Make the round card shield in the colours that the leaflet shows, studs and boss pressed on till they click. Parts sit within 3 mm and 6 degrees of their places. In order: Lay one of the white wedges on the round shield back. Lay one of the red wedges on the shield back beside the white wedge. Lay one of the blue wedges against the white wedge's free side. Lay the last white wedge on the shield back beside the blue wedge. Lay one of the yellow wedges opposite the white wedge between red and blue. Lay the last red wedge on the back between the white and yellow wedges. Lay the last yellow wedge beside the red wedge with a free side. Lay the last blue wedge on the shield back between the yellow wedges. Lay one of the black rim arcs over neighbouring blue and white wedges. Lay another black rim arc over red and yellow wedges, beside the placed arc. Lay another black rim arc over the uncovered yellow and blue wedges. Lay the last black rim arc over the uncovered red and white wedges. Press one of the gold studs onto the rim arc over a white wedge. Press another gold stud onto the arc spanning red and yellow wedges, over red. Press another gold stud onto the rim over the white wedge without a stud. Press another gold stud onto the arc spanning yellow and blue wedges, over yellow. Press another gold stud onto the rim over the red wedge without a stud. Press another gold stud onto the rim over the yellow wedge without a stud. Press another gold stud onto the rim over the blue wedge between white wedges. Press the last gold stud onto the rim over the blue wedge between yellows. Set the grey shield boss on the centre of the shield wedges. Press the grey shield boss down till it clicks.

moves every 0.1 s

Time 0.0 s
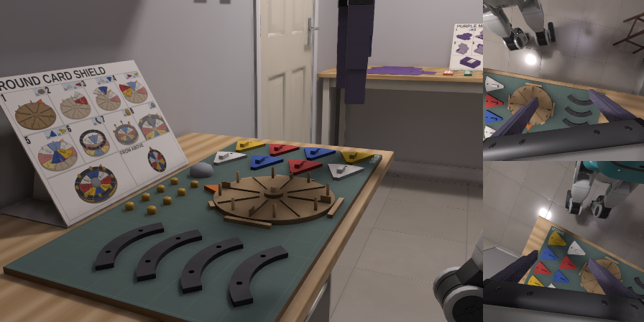C517 R568521527500600500487500401128e611465588 L535527415500600500487500401128e580476357

hold
B500500503
B500500510
B500500520
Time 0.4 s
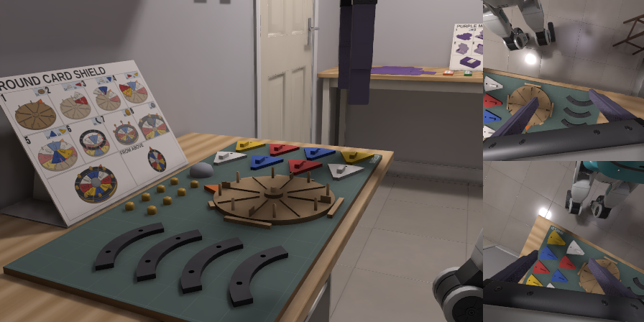C517 R566521525500600500489500401128e610465587 L536527412500600500489500401128e582476356

B500500530
R500500499 L500500499 B500500539
B500500547
L501500499 B500500555
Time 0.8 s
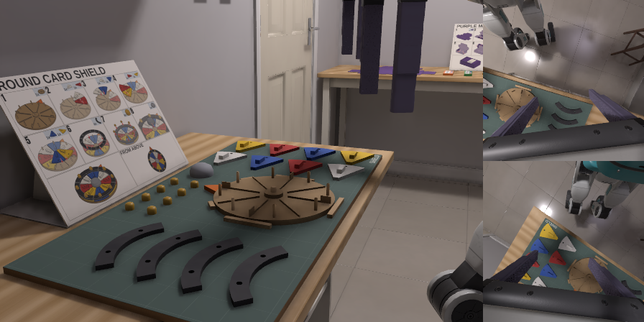C517 R560521513500600500502500400128e596465580 L544527397500600500502500400128e595476348

R499500499 B500500562
B500500568
B500500573
L500500499 B500500576
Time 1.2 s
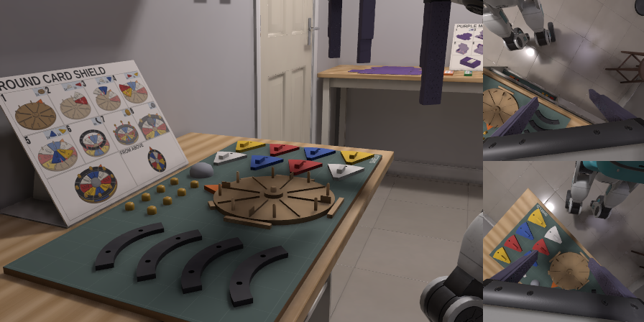C517 R552521490500600500523500403128e574465565 L561527374500600500523500403128e620476337

B500500578
B500500579
B500500578
B500500577
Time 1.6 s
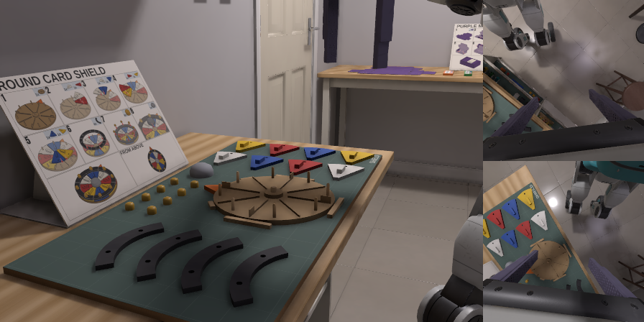C517 R549521464500600500546500411128e552465541 L586527353500600500546500411128e652476332

B500500574
B500500570
B500500565
L500500501 B500500558
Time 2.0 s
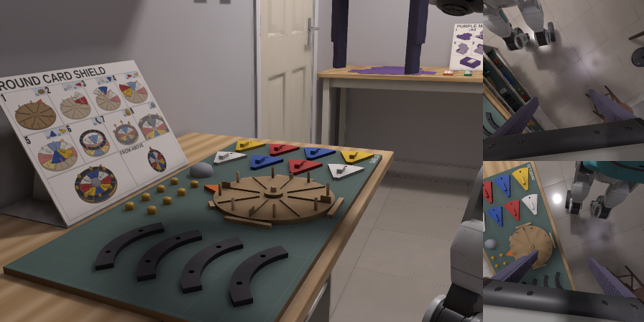C517 R552521441500600500564500423128e538465516 L611527340500600500564500423128e682476334

B500500551
R500500501 B500500543
L499500500 B500500534
B500500524
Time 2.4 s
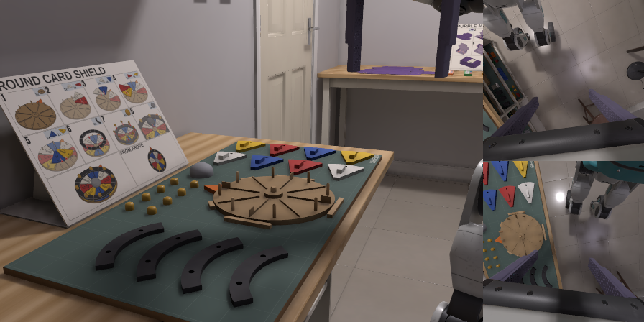C517 R556521428500600500572500431128e533465500 L627527335500600500573500431128e699476338

B500500515
R499500501 L499500501 B502500506
B511500500
B526500499
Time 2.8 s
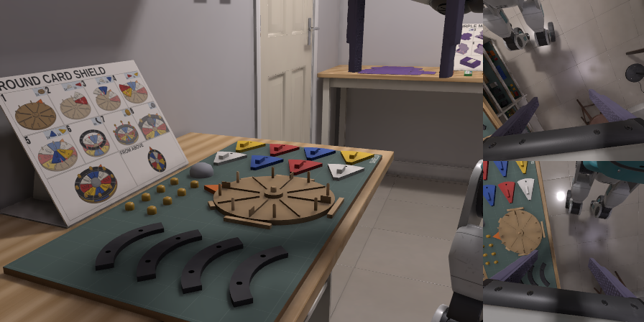C517 R554521425500600500574500432128e530465496 L627526333500600500574500432128e701476338

B540500500
B547500501
B544500500
B532500500
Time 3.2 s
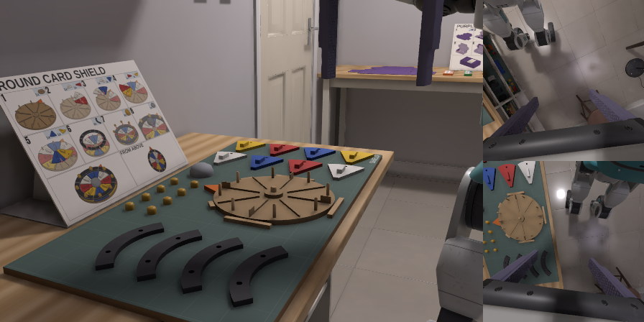C517 R541522410500600500574500432128e518465482 L614527318500600500574500433128e688476324

L501499501 B515500500
B503500497
B500500491
B502500483
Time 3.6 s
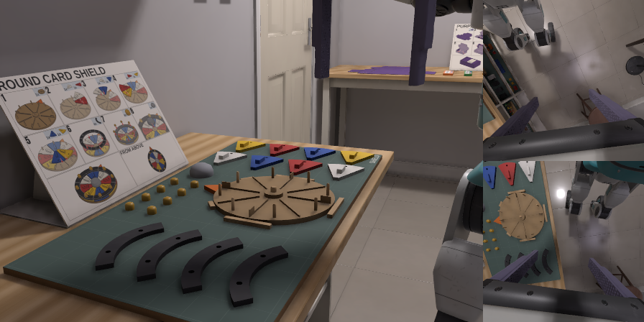C517 R539521410500600500572500431128e515465480 L610527317500600500573500431128e684476320

B505500474
L499500500 B507500466
R500500501 B509500460
L499500500 B511499453
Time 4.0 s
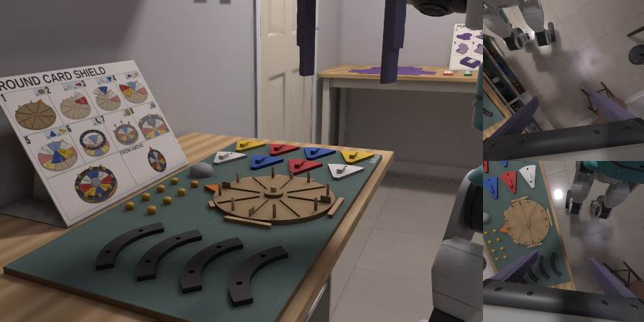C517 R533521420500600500564500424128e517465491 L594527319500600500565500424128e669476315

B512499446
R499500501 B513499441
B514500436
B515499431
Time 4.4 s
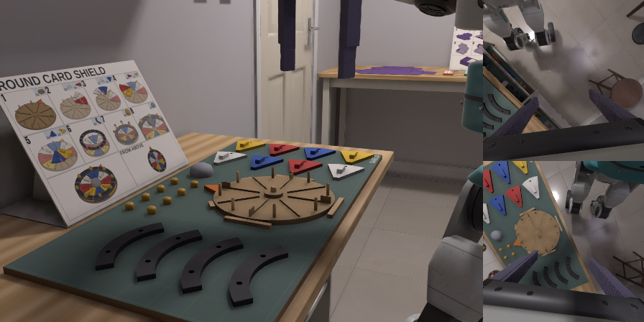C517 R525521437500600500549500413128e523465509 L566527327500600500549500413128e641476309

L499500500 B516499427
L499500501 B516499424
B516499421
B517498419
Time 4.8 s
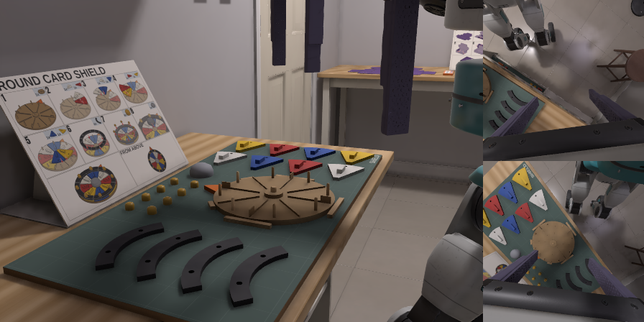C517 R520521460500600500527500404128e535465530 L534527344500600500527500404128e603476308

B518498418
B518499418
B517499419
B516499421
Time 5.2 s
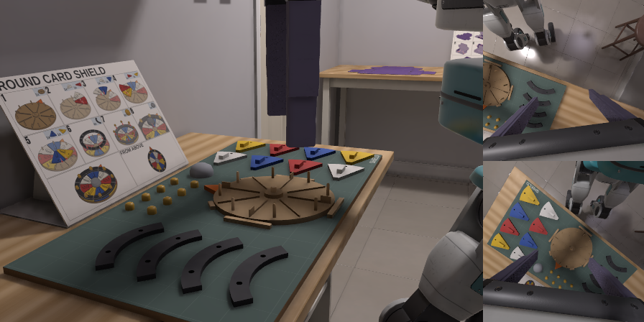C517 R521521485500600500502500400128e553465550 L505527369500600500502500400128e563476318

B516499423
B516499426
B516499430
B514499434
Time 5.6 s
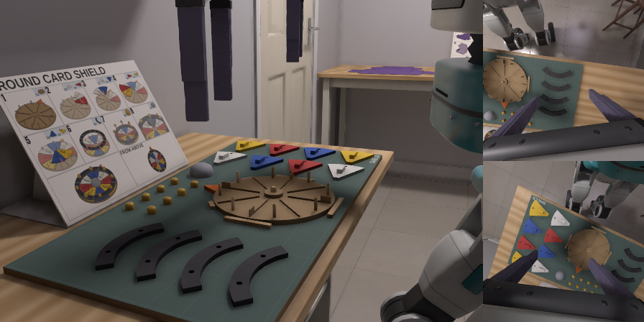C517 R527521507500600500480500402128e573465563 L486527397500600500480500402128e530476334

B513499438
B512499444
B511500451
B509500458
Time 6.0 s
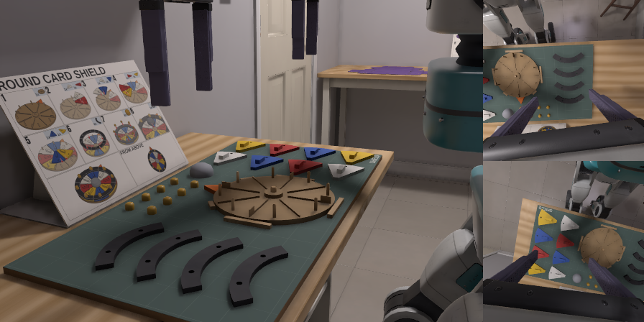C517 R535521522500600500464500407128e590465570 L476527421500600500464500407128e508476352

R500500499 B507500464
B506500472
L500500499 B504500480
B503500487
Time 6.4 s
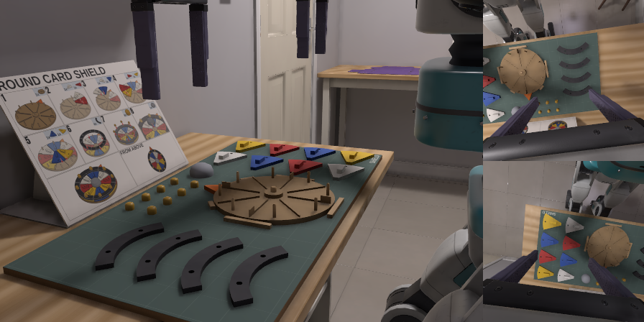C517 R540522528500600500457500410128e600465572 L473527432500600500457500410128e498476363

R499499499 L501500498
hold
R500500499
hold
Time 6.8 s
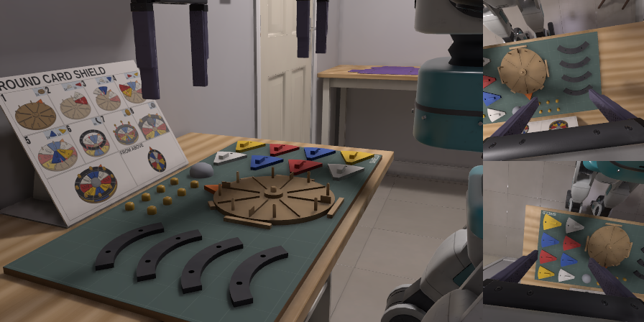C517 R540521528500600500456500410128e600465572 L473527432500600500456500410128e498476363

hold
hold
hold
R498501500500504500460 L501501499500496500460
R495503501500508500460 L502502498500492500460
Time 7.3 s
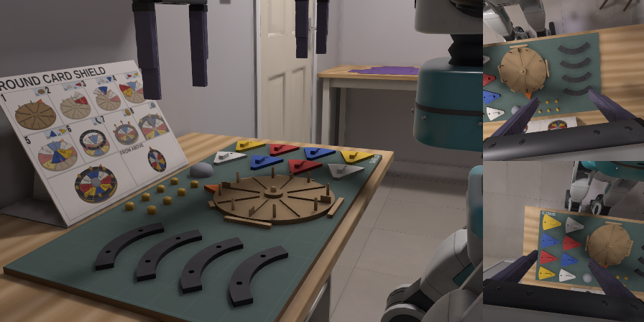C517 R539522528500600500452500412127e600465572 L473527432500600500460500408128e498476363

R490506502500514500460 L503505495500486500460
R485509503500520500460 L504507492500480500500
R481512503500524500460 L506508490500475500460
R478513503500527500460 L507509489500472500460
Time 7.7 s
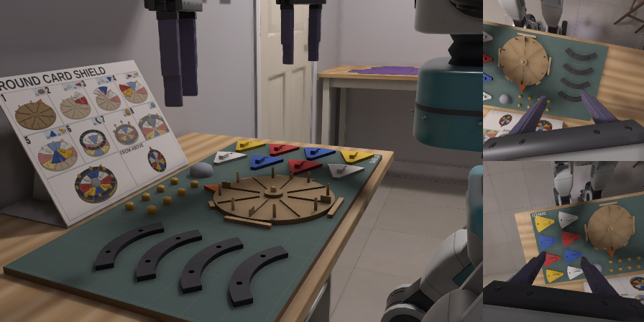C517 R532526530500600500427500431088e596465570 L475530428500600500492500400088e499478359

R476515504500528500460 L508511488500472500460
R474517505500528501460e484501493 L508512487500472500460
R471519506501528501467e482500491 L509514486500471499460
R469520506500528501500 L511516485500471499476
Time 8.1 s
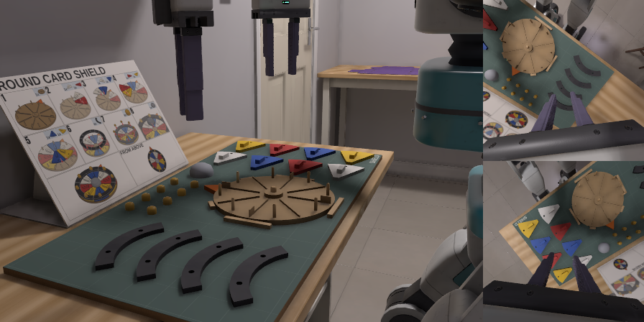C517 R520534532500600500405500468044e588466567 L479536422500600500535500406030e502480353

R467523506500528500500 L511518483500472500500
R464526506500528500500 L512519482500472500500
R462531506501527501500 L513524480500471500500
R461535507501526501500 L513529479500471500500
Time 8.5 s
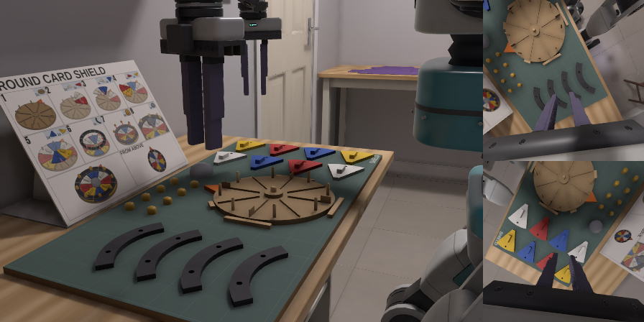C517 R504546535501600500401501510030e576471561 L484546414500600500571500430030e508484344

R462538507500524501500 L513535479500474500500
R465541506500521501500 L513539481500478499500
R470543505500516501500 L510537486500484499500
R476543504501512501500 L506531491500491500500e507503492
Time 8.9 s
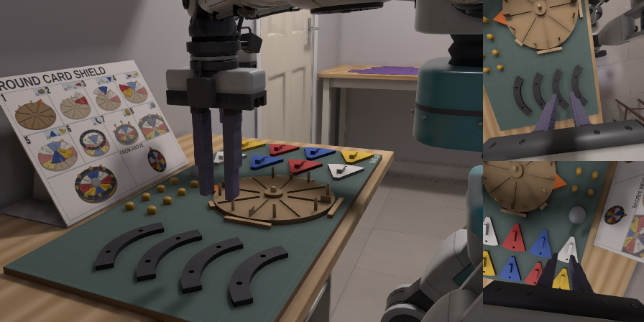C517 R490564538501600499408502539030e563482552 L489562406500600500589500454030e514488337

R484538503501508501500 L503522496500496500500
R491532502500504502500 L501514499
R496523501 L500507500
R498514500
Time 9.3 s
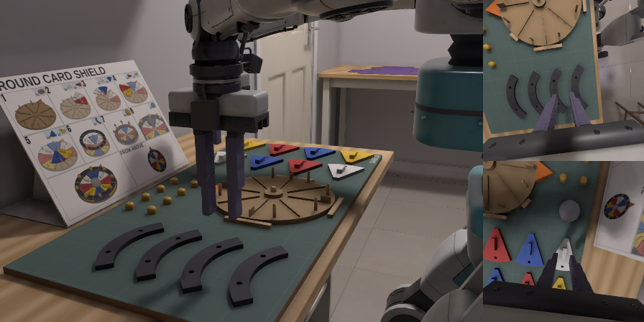C517 R486577539500600500410500544030e559491547 L489567406500600500590500456030e515489336

R499506500
hold
hold
hold
R500500500
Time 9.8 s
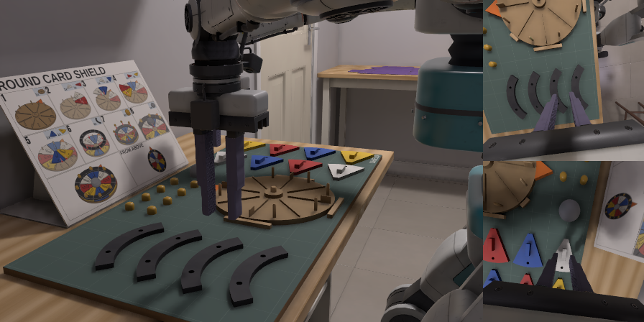C517 R486578539500600500410500544030e559492546 L489567406500600500590500456030e515489336

hold
hold
R499506500
R498511499500501499500
R499513499
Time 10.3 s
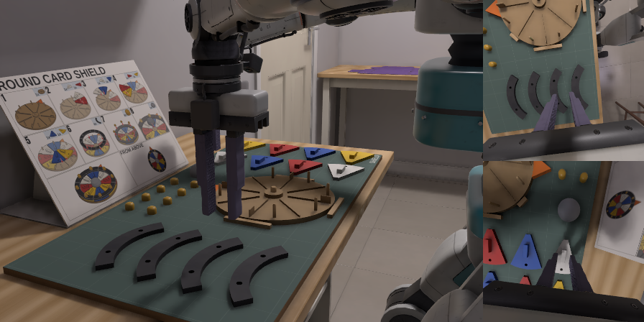C517 R486581539501600500411501545030e558493545 L489567406500600500590500456030e515489336

R500511499
R500509500
R499506500
R500504500
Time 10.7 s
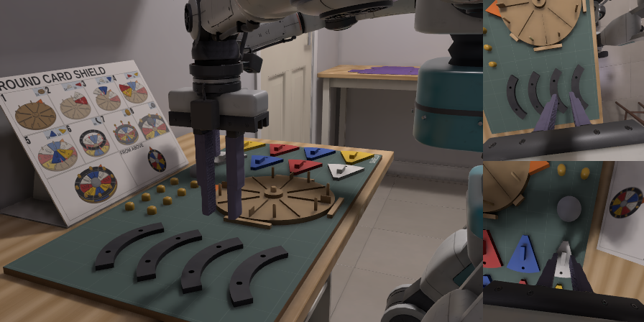C517 R486584539501600500411501545030e557496543 L489567406500600500590500456030e515489336

hold
hold
R500500500500500500479
hold
hold
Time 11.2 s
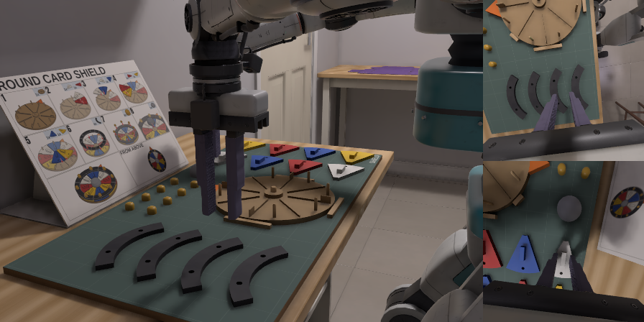C517 R486585539501600500411501545026e558496543 L489567406500600500590500456030e515489336

hold
hold
hold
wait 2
R500485500
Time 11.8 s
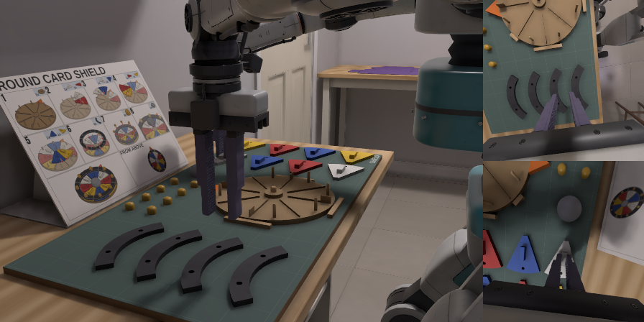C517 R486584539501600500411501545011e558496543 L489567406500600500590500456030e515489336

R500472500500499500500
R501472496500497501500
R504480488500493500500
R507485479500488499500
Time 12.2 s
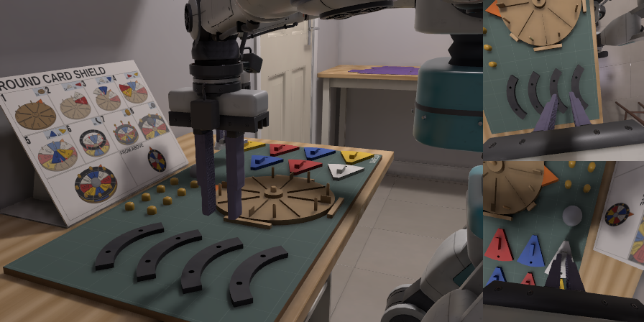C517 R487573535500600500407500538011e559490547 L489567406500600500590500456030e515489336

R508489471500483500500e501487501 Le500500500
R509492468500481500500
R510494468500481500500
R510496468500481499500
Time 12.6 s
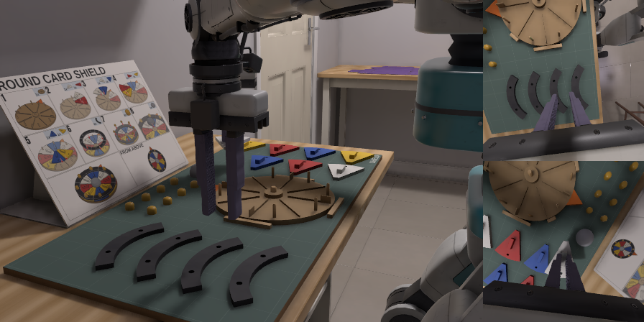C517 R490570523500600500401500514011e559485547 L489567406500600500590500456030e515489336

R510496468500481499500
R510497467499481500500
R510499468499481500500
R509500468500481499500
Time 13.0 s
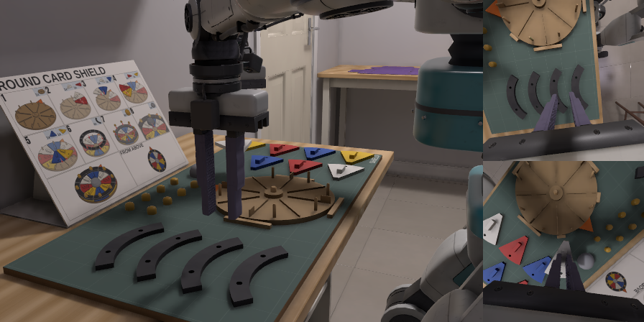C517 R495569507500600500402500481011e558484545 L489567406500600500590500456030e515489336

R509501467500481499500
R510502468500481500500
R510503468500482500500
R509503469499482500500
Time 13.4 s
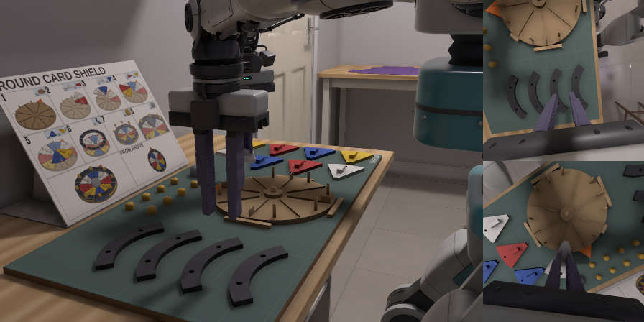C517 R499570492500600501412501453011e555484540 L489567406500600500590500456030e515489336

R509505471499483499500
R508506476500486500500
R506507480500489500500
R504508487500492500500
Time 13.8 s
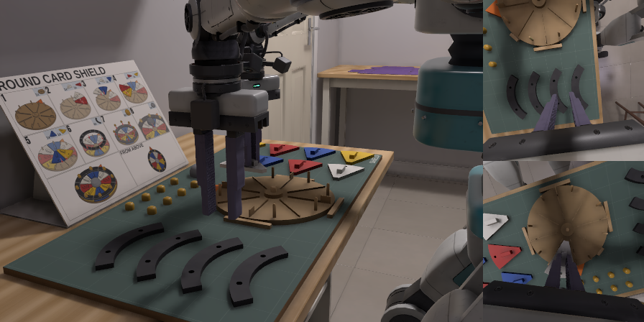C517 R502573482500600501423501436011e552485535 L489567406500600500590500456030e515489336

R502508493500495500500
hold
R500501499
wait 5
R500501500
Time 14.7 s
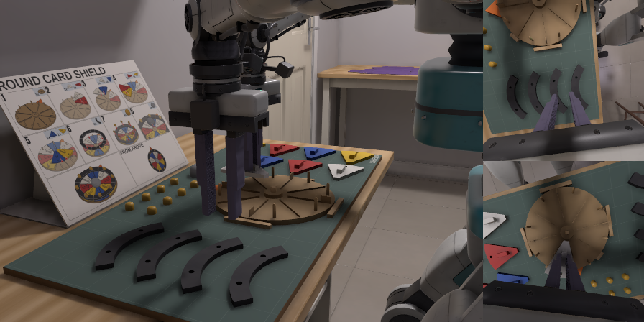C517 R502574481500600501425501434011e551487533 L489567406500600500590500456030e515489336

R499502500500499500500
R499504500
R500505500
R500505500
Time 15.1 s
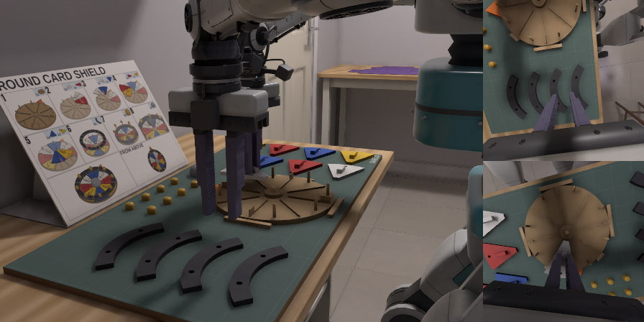C517 R502576481500600501425501434011e551487533 L489567406500600500590500456030e515489336

R500504500
R500504500
R501505500
R500505500
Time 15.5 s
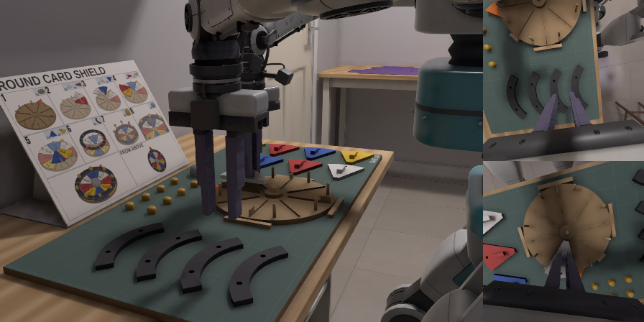C517 R502578481500600501425501434011e551489533 L489567406500600500590500456030e515489336

R500505500
R500505500
R500505500
R500505500
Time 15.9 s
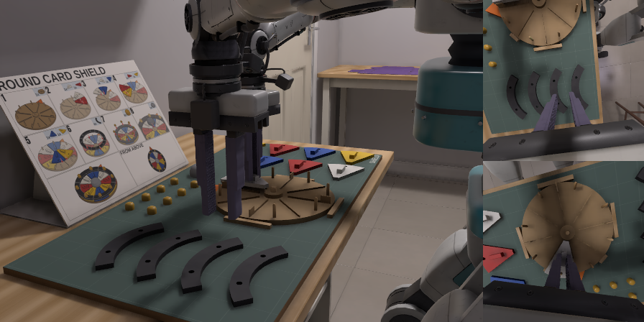C517 R502580481500600501425501434011e551490533 L489567406500600500590500456030e515489336

R500505500
R500505500
R500505500
hold
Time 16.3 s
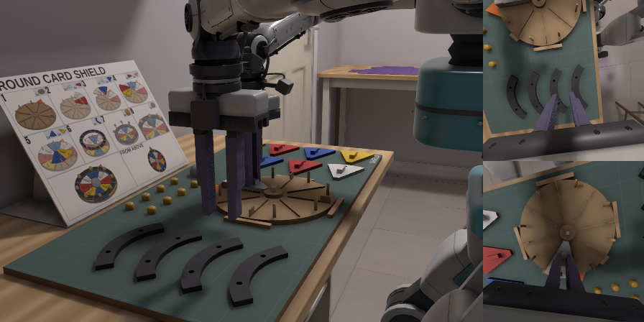C517 R502582481500600501425501434011e551491532 L489567406500600500590500456030e515489336

R500501500
hold
hold
R500501500500500500512
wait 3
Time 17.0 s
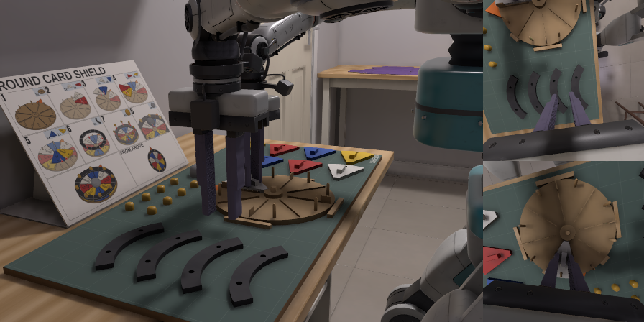C517 R502583481500600500425501434023e551491532 L489567406500600500590500456030e515489336

hold
hold
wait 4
R500489500
R501479501500501500507
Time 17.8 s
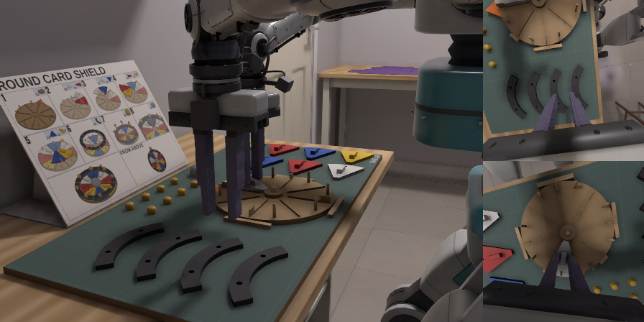C517 R502579481500600500425501434023e551490533 L489567406500600500590500456030e515489336

R506478508500508500500
R514482517500516500500
R523488529500527500500e518483532
R529492537500535500500
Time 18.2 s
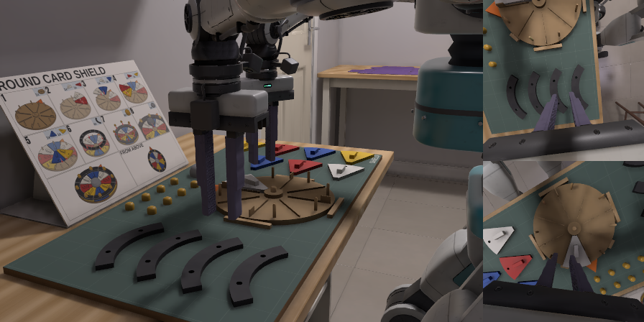C517 R509572491500600501408500460030e556484542 L489567406500600500590499456030e515489336

R532497541500538500500
R533501541500538499500
R532504539500537499500
R529506536500535500500
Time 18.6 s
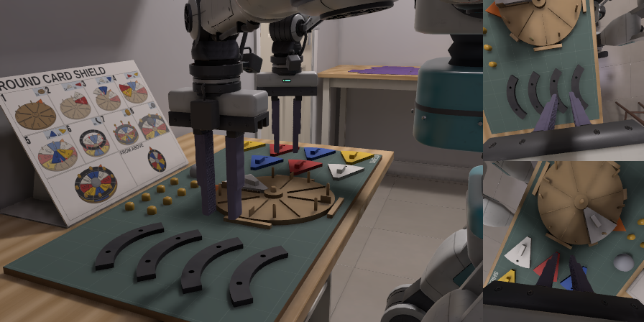C517 R524573508500600500401500516030e570481558 L489567406500600500590500456030e515489336

R524508530500529500500
R519510524500522499500
R512510515500514499500
R506509507500507499500
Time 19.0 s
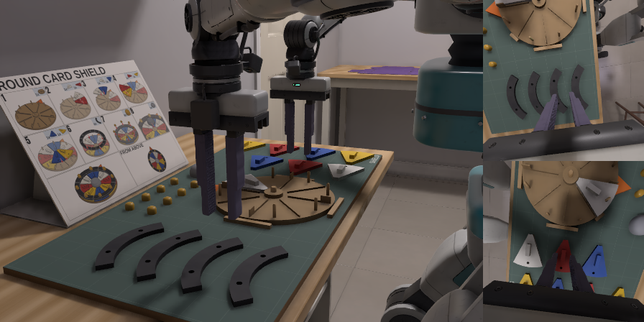C517 R531577516500600500409500542030e580482566 L489567406500600500590500456030e515489336

R502506503e500499500
R500502501
hold
hold
hold
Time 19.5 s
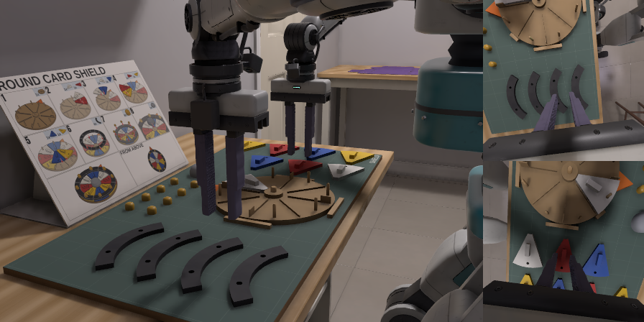C517 R532578517500600500410500544030e580482566 L489567406500600500590500456030e515489336

R499505500
R499511499
R500513499
R500511499500500501500
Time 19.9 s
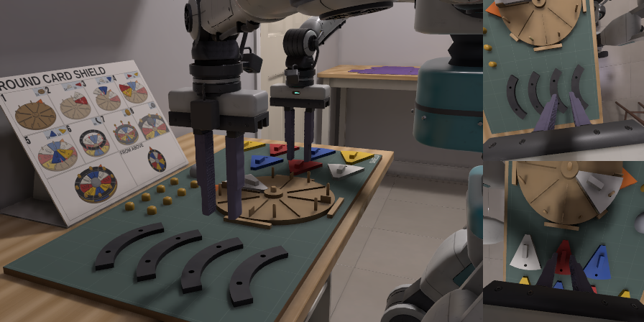C517 R531582517501600500410501544030e579484565 L489567406500600500590500456030e515489336

R500509500
R500506500
R500503500
hold
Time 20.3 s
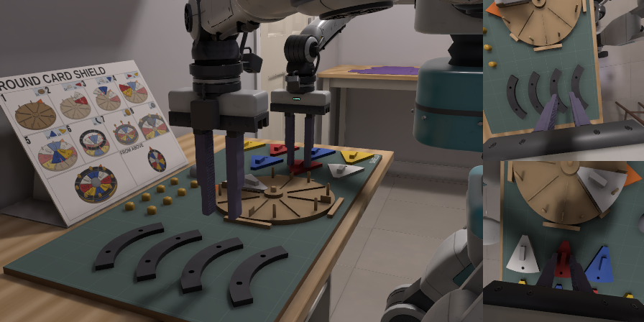C517 R531584517500600500410500544030e579485565 L489567406500600500590500456030e515489336

R500501500500500500479
hold
R500500500
hold
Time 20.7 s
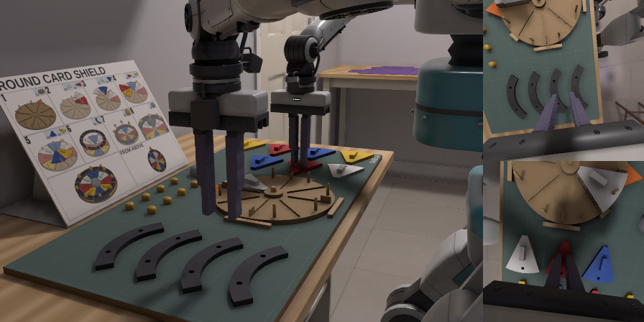C517 R531585517500600500410500544011e579486565 L489567406500600500590500456030e515489336

hold
hold
R500494500
R500488500
R500483500
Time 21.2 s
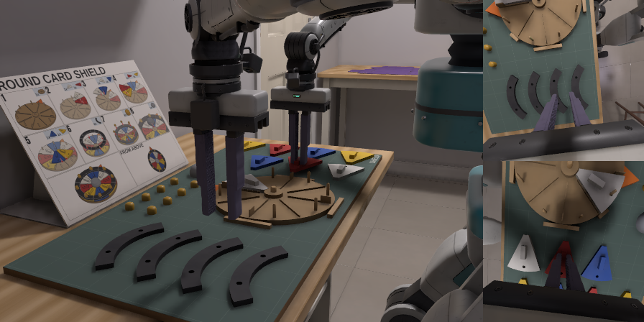C517 R531582517500600500410500544011e580484566 L489567406500600500590500456030e515489336

R500481500
R499483499
R497486495500498499500
R490484481500493500500
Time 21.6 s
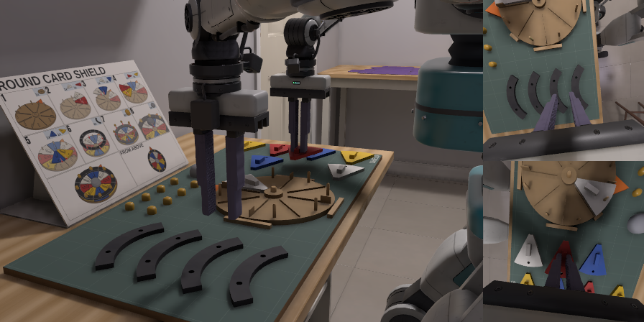C517 R531575516500600500410500543011e580481566 L489567406500600500590500456030e515489336

R483482467500489500500
R478487460501486500500e467493472
R477494458500485500500e466498468
R478499460500486500500e471502470
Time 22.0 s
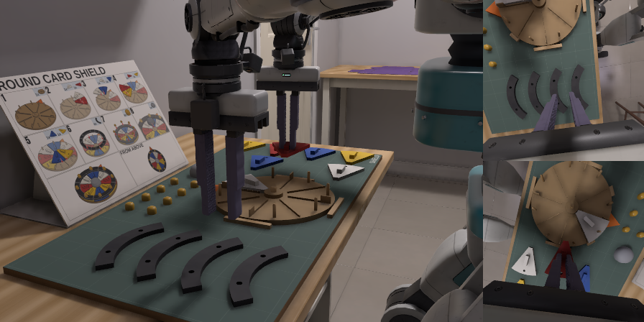C517 R521569500500600500403500524011e567478555 L489567406500600500590500456030e515489336

R481504464500487500500e475505471
R485508470499489501500
R488510478499492501500
R493509488
